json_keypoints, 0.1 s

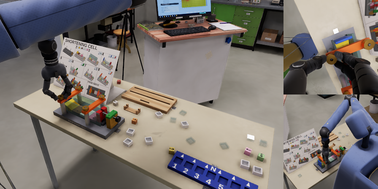R 511 -69 137, 2 -1 -100, 89 -46 2, 20, tips 0 -22 176, 15 19 177, -15 21 178. Base. Camera -103 -864 727, 75 40 -53, 48 -88 2
{"arm": {"points": [508.6, -67.7, 256.8, 493.7, -59.8, 136.3, 528.7, -78.0, 137.3], "thumb": [0.0, -21.9, 176.0], "index": [15.2, 19.2, 176.9], "middle": [-15.2, 21.0, 177.6]}, "base": [0.0, 0.0, 0.000]}

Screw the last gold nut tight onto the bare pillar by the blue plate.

{"arm": {"points": [509.5, -66.3, 255.7, 503.6, -58.8, 135.5, 519.0, -77.8, 136.0], "thumb": [0.0, -13.7, 173.3], "index": [15.2, 11.6, 174.4], "middle": [-15.2, 12.6, 175.0]}}
